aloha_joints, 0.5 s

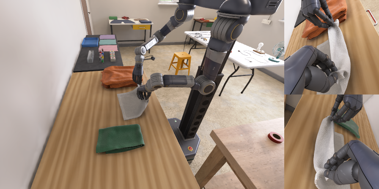R joints 62 47 -107 92 69 -48 -41, 406 -95 924, 0 0 -100, 31 95 0, 0, tips 16 37 126, 23 52 126, 4 52 126, -13 47 122, -28 49 110. L joints 12 6 -12 92 36 -85 -72, 407 101 926, 0 0 -100, -30 95 0, 0, tips 16 -42 122, 21 -58 125, 4 -56 124, -12 -52 122, -28 -54 110. Torso joints 756. Base. Camera 603 768 1507, -19 -76 -62, -98 22 4
[0.208, 0.098, -0.210, 1.601, 0.634, -1.486, -1.250, 0.00, 0.016, -0.042, 0.122, 0.021, -0.058, 0.125, 0.004, -0.056, 0.124, -0.012, -0.052, 0.122, -0.028, -0.054, 0.110, 1.074, 0.823, -1.871, 1.606, 1.205, -0.840, -0.717, 0.00, 0.016, 0.037, 0.126, 0.023, 0.052, 0.126, 0.004, 0.052, 0.126, -0.013, 0.047, 0.122, -0.028, 0.049, 0.110, 0.756, 0.000, 0.000, 0.000]

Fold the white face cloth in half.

[0.227, -0.101, -0.189, 1.681, 0.609, -1.418, -1.352, 0.00, 0.017, -0.056, 0.116, 0.021, -0.047, 0.121, 0.004, -0.054, 0.123, -0.012, -0.052, 0.122, -0.028, -0.054, 0.110, 1.262, 0.776, -2.103, 1.683, 1.087, -0.746, -0.699, 0.00, 0.018, 0.064, 0.115, 0.020, 0.039, 0.121, 0.005, 0.044, 0.122, -0.013, 0.047, 0.122, -0.028, 0.049, 0.110, 0.756, 0.000, 0.000, 0.000]
